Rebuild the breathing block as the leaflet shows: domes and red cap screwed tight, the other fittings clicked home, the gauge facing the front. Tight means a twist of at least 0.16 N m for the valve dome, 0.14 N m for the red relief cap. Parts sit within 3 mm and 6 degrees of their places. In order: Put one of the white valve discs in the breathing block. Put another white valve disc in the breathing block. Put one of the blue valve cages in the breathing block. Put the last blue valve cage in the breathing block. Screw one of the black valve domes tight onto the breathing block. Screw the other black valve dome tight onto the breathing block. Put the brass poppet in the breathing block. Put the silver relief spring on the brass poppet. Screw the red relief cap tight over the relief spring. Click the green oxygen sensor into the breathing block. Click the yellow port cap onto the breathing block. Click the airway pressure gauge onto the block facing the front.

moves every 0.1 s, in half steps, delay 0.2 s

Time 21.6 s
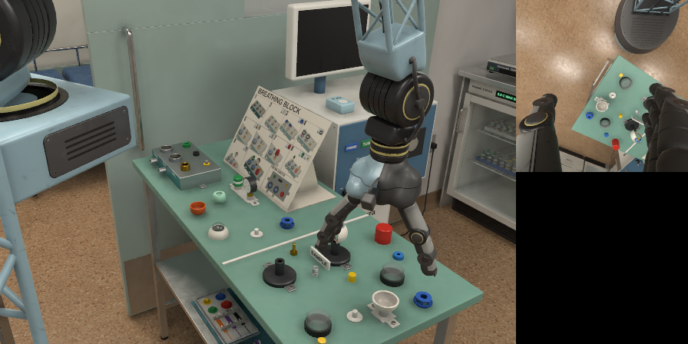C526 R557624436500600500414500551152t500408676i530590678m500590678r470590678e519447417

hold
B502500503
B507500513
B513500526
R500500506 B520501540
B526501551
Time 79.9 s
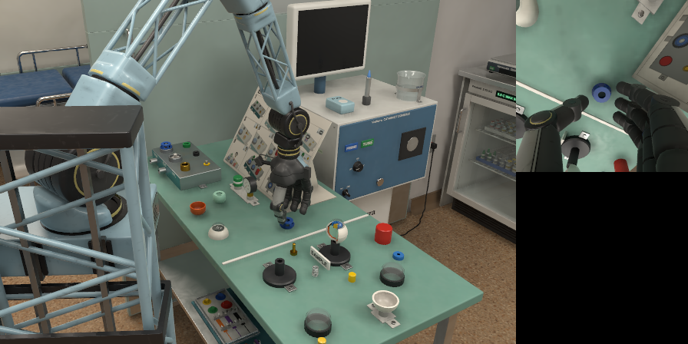C526 R525681560503600504551495586045t500464676i530532678m500533678r470533678e482508526

R500520500
R500512500
R500506500
hold
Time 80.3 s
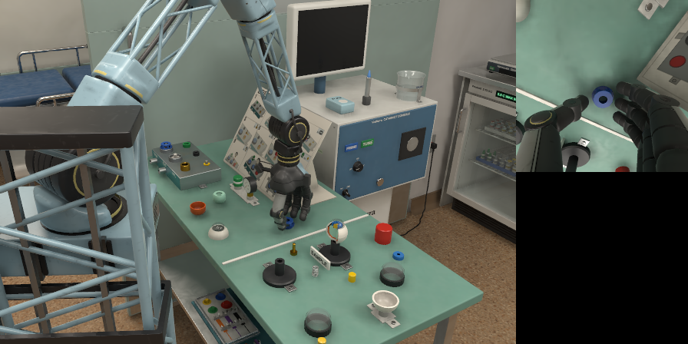C526 R525685560503600504551495586045t500464676i530532678m500533678r470533678e485511527

R500502500
hold
hold
hold
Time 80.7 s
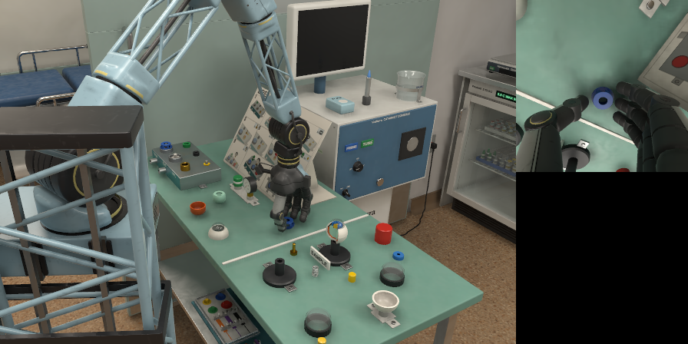C526 R525686560503600504551495586045t500464676i530532678m500533678r470533678e486512528

Rt500503500i500496500m500496500r500496500
Rt500507500i500492500m500493500r500493500
Rt500510500i500489500m500490500r500490500
Rt500511500i500494500m500495500r500495500
Rt500505500i500494500m500495500r500495500
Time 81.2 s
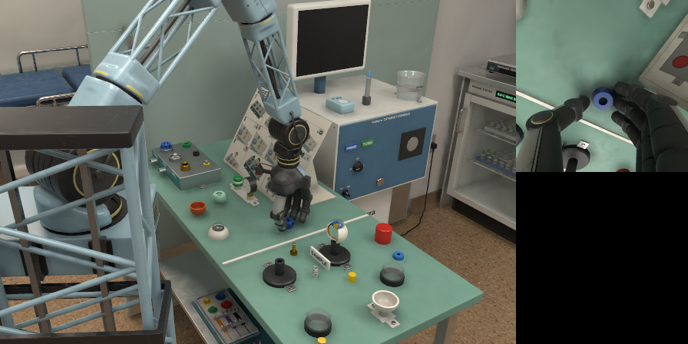C526 R525687560503600504551495586038t500468676i530528678m500529678r470528678e486512528

Rt500501499i500499499m500497499r500499499
Rt500505498i500497499m500493498r500497499
Rt500511496i500495498m500491497r500495498
Rt500512496i500495498m500491497
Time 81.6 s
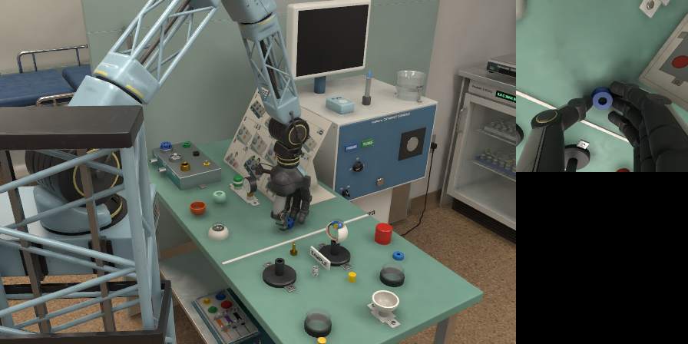C526 R525686560503600504551495586032t500472676i530522678m500527679r470523678e486512528

Rt500512496i500495498m500489497r500495499
Ri500496499m500487497
hold
Rm500486496r500498500
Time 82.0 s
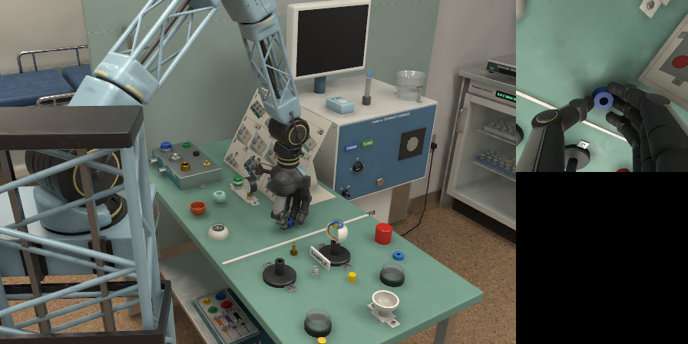C526 R525686560503600504551495586029t500475675i530517676m500528679r470518676e486512528

R500498500m500485496
R498490500
R496478502
R487462511
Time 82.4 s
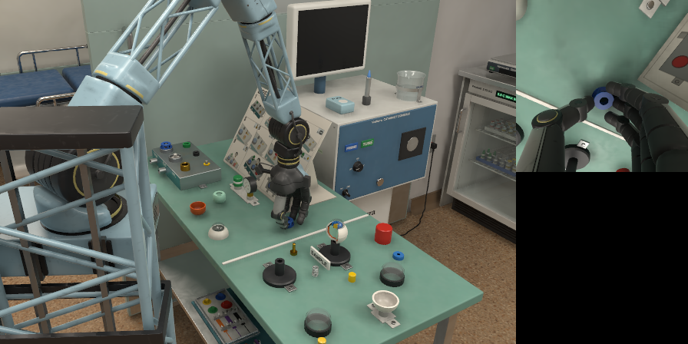C526 R525686560503600504551495586029t500476675i530515676m500528679r470516676e486512528

R475448523
R456442542
R439440557
R422444572
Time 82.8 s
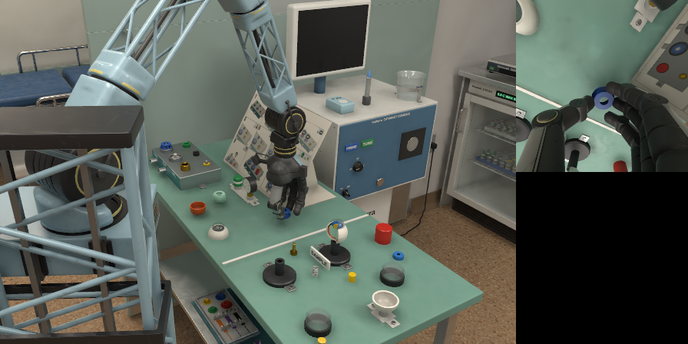C526 R522678563503600504551495586029t500476675i530515676m500528679r470516676e480507526

R413446579500502500500
R407450587
R405454589
R403462591500502500500
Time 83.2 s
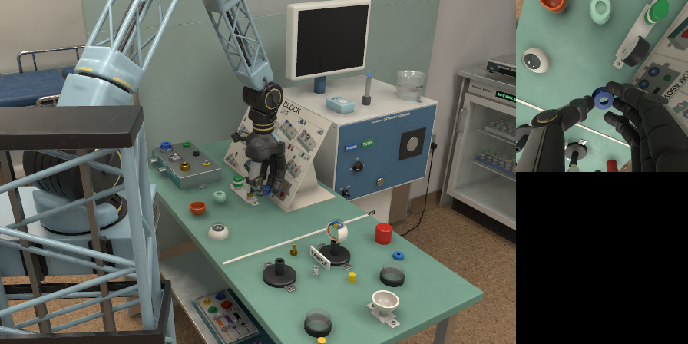C526 R506667577503600504552495585029t500476675i530515676m500528679r470516676e464500529

R403468591
R403474593
R403480593
R403486593500502500500
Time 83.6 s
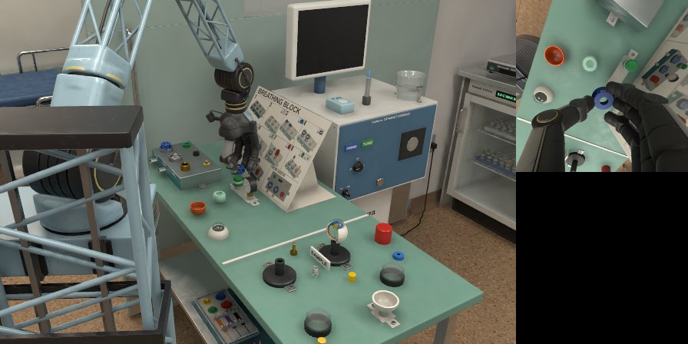C526 R486659595503600504553495585029t500476675i530515676m500528679r470516676e447498534

R400492594
R400498594
R400506594
R403514593502502500500e437542544
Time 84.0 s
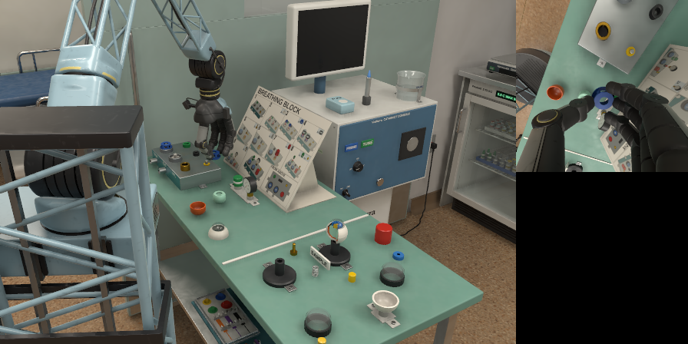C526 R466657614503600504554495584029t500476675i530515676m500528679r470516676e433501540

R403520591
R409522585t500509498i500499500m500484495
R417520577
R434518562
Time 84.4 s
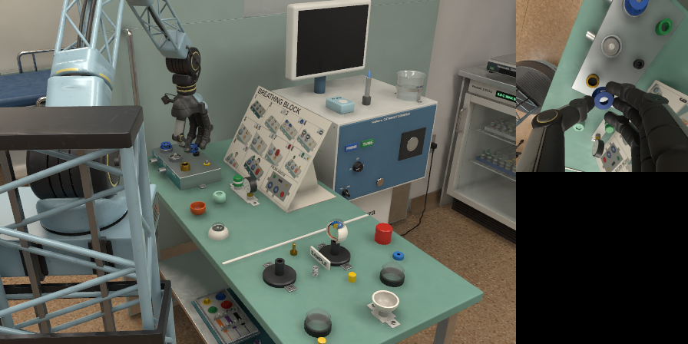C526 R446660632503600504554495584029t500476675i530515676m500528679r470516676e421509549

R447516547
R466512532
R479506521
R489504511
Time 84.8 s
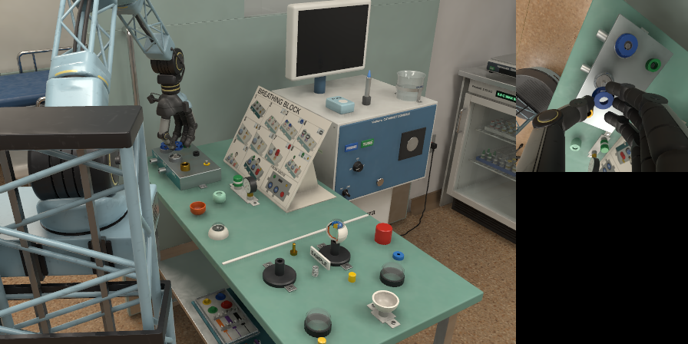C526 R433663644503600504554495584029t500476675i530514676m500528679r470516676e413517556

hold
hold
R500498500
hold
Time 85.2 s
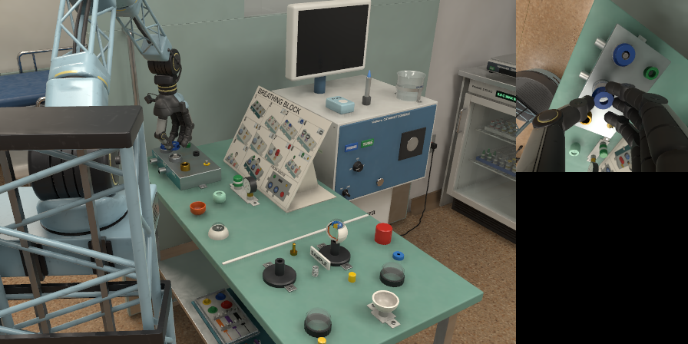C526 R431664646503600504554495584029t500476675i530514676m500528679r470516676e411520557

hold
hold
R500504498502500498500
R500510498504500496500
R500518498506500492500
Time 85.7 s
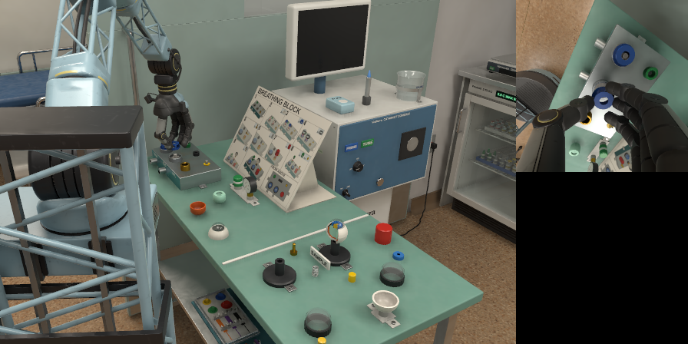C526 R431664646503600505554494584029t500476675i530514676m500528679r470516676e411520557

R500522498506500492500
R500524498
R502524498
R502522500
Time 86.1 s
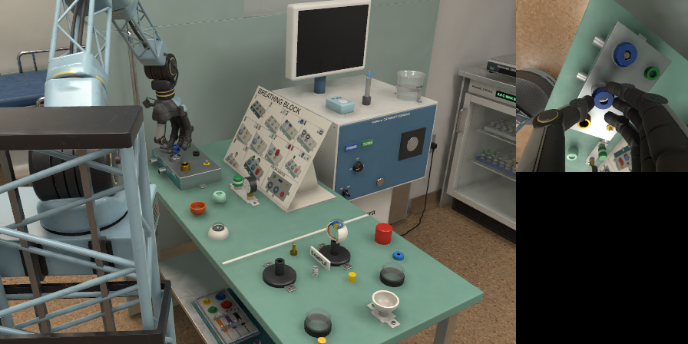C526 R431668646507599508554489583029t500476675i530514676m500528679r470516676e409520557

R500518500
R500512500
R500508498
R500504500
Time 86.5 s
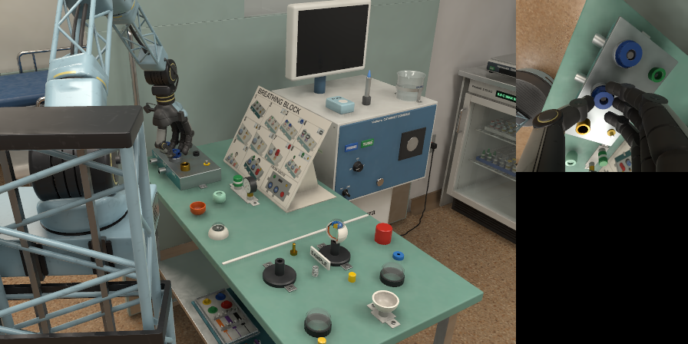C526 R431672646507599509554489583029t500476675i530514676m500528679r470516676e408522559

R500502500
Ri500499500m500483495r500499500
hold
hold
Rt500505499m500491498
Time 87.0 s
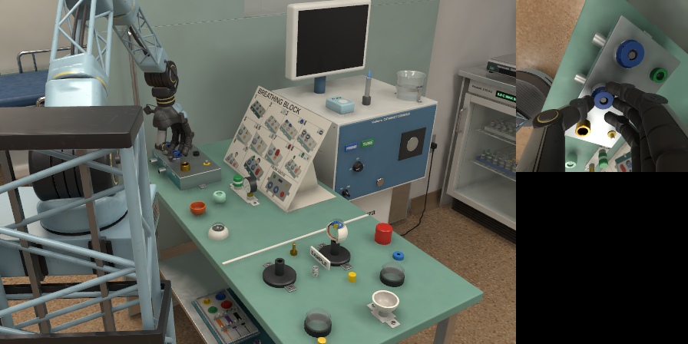C526 R432673646507599509554489583029t500476675i530514676m500528679r470515676e408523559

R500498500t500501500i500501500m500501500r500501500
Rt500499500
R500498500i500502500m500501500r500502500
R500498500t500499500r500502500
Rt500499500i500502500m500501500r500503500
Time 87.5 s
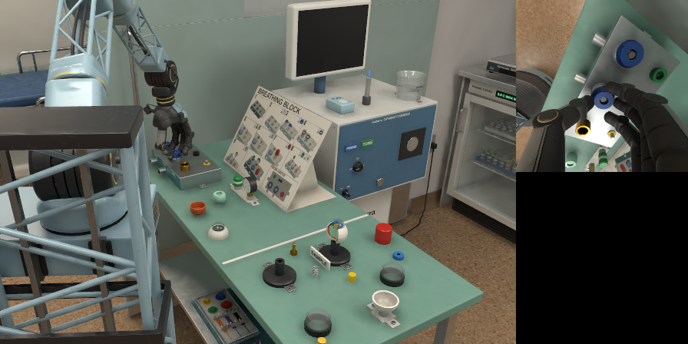C526 R432672646507599509554489583032t500474676i530515676m500530679r470516676e408523559

Rt500495499i500506500m500504499r500506500
Rt500491500i500513501m500506499r500512501
Rt500493500i500513502m500504499r500511502
Rt500496501i500510502m500501500r500509502
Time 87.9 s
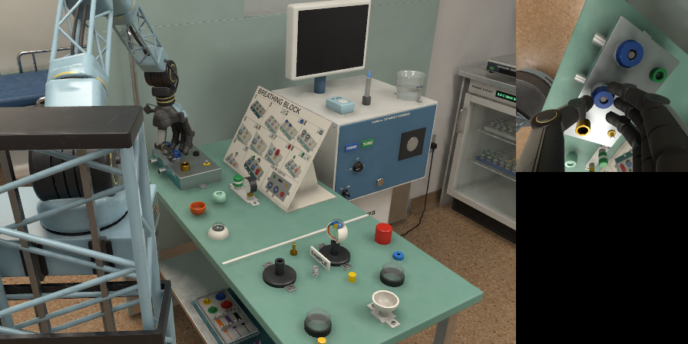C526 R432672646507599509554489583037t500472675i530518676m500532679r470520676e408523559

R500494500i500506501m500499500r500505501
R500482500t500496500i500507500m500502500r500507500
R505470488t500493500i500509500m500506500r500509500
R516462471500496502500t500490500i500511500m500510500r500511500
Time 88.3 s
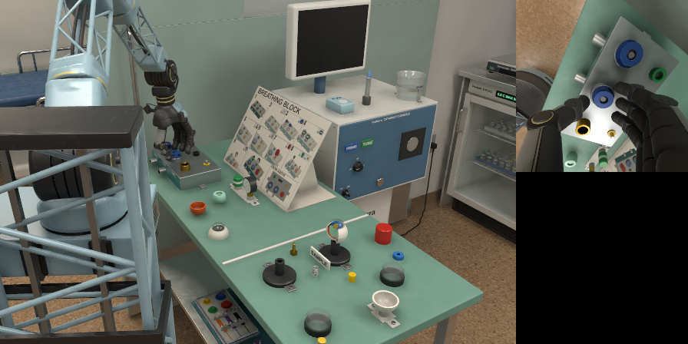C526 R432672646507599509554489583045t500466676i530530678m500534678r470530678e408523559

R529462448500492502500m500507500
R544464426500488500500m500503500
R553470407498484500500t500497500
R560474391498478502500
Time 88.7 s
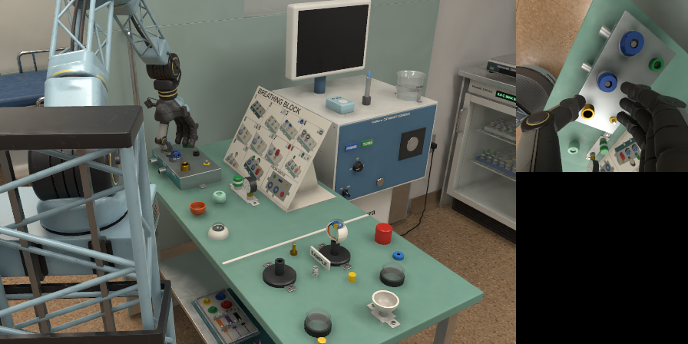C526 R436664639506599509551489585061t500458676i530541678m500542678r470541678e411516554

R567478384498476502500
R571480380498472502500
R569484380496470500500
R569486380496468502500
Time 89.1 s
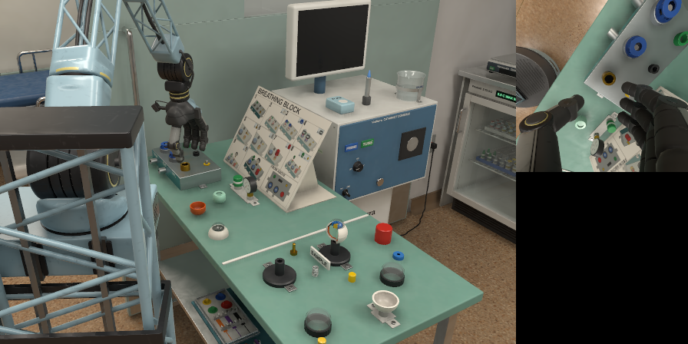C526 R448659617505599510538489592063t500456676i530542678m500542678r470542678e422502542

R567488382496468502500
R567490384496466502500
R565492388496466500500
R562496391496466500500
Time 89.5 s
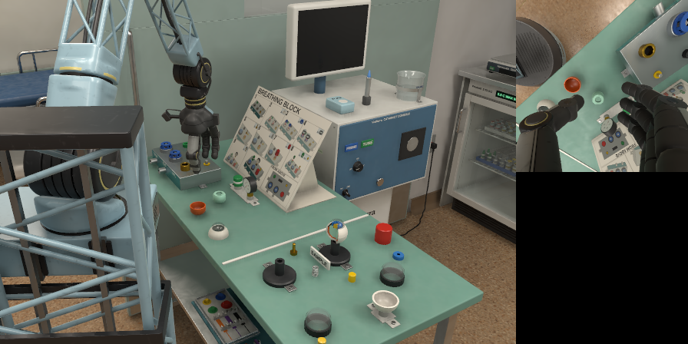C526 R462657593502600510516490598063t500456676i530542678m500542678r470542678e436492528

R560496395496468500500e547478447
R558498399496468502500e543482448
R556498401496468500500e543486448
R558500401496466500500e545488447
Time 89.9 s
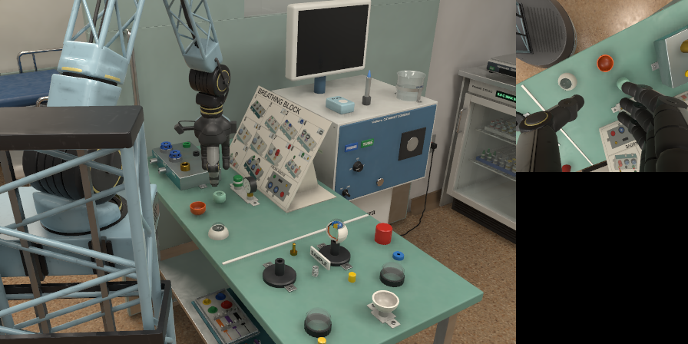C526 R474656572500600508492492599063t500456676i530542678m500542678r470542678e448487516

R558502401496466500500e545490447
R556504401496468500500e545492447
R556504401496468500500e543492444
R556504401496468500500e541494446
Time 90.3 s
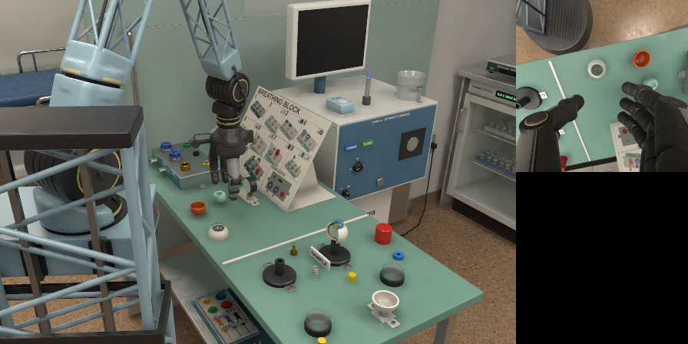C526 R486656552499600506469494595063t500456676i530542678m500542678r470542678e458484505

R556506401498468500500e539496448
R556506401498468498500e539498448
R558508399498468498500e539500446
R558510399496468498500
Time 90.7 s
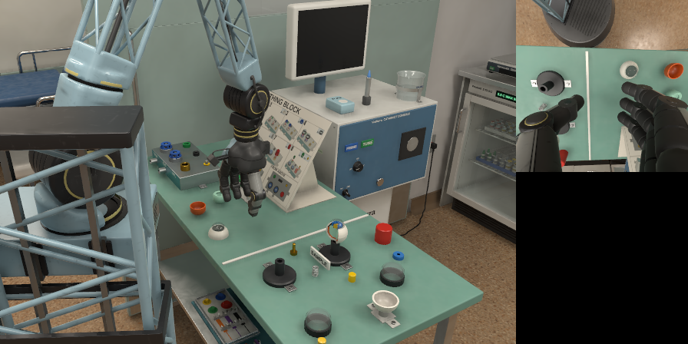C526 R497657532498600504449495586063t500456676i530542678m500542678r470542678e466483493

R558512397496470498500
R558512397496470498500
R558514395498472498500e537510454
R560518395498472498500e534512464
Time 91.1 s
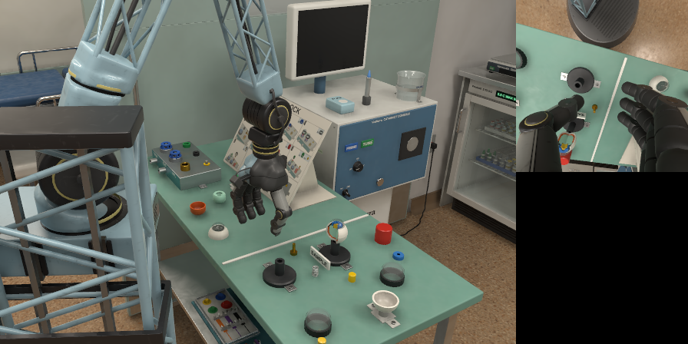C526 R509659512498600503431497572063t500456676i530542678m500542678r470542678e474483482

R560520395498472498500e536514466
R560524393498474498500e543520456
R562528389498476498500
R560530393498478498500
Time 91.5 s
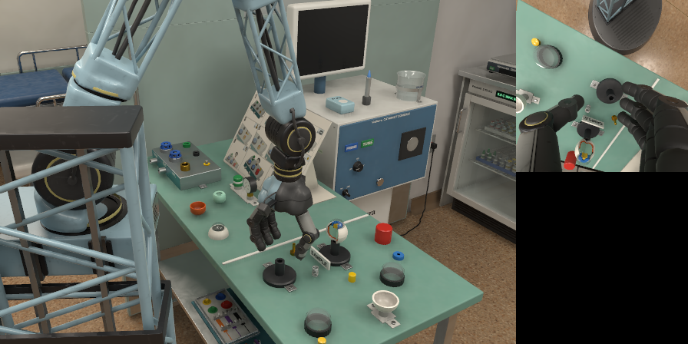C526 R521663491499600502418498557063t500456676i530542678m500542678r470542678e482486472

R556532401498482498500
R547530417498488498500
R538526432498492498500
R527520451
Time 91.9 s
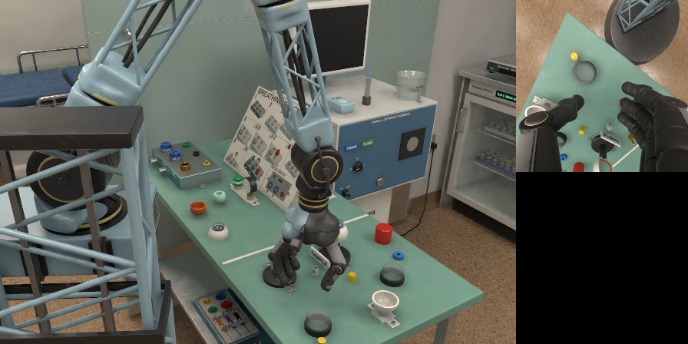C526 R533669470499600501411499545063t500456676i530542678m500542678r470542678e493491459

R518514469
R509508482
R504504492
R502500496
